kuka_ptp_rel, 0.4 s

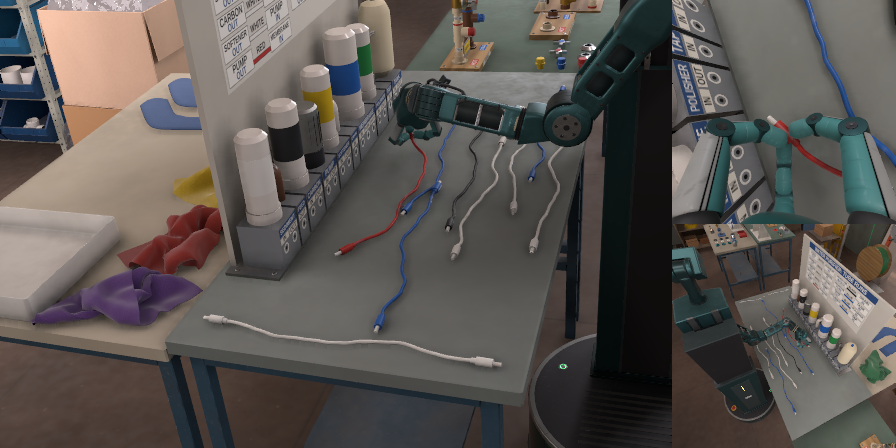R joints 89 26 78 -66 -66 -113, -72 -541 40, -49 -30 -82, 70 43 -57, 7, tips 0 -5 129, 13 8 136, -12 7 136. Torso joints 660. Base. Camera 1620 -41 850, -80 -33 -50, -32 94 -12

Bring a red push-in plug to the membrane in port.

PTP_REL {A1 1.08, A2 -3.64, A3 3.61, A4 -2.15, A5 12.36, A6 -0.07}
GRIP(0.0)
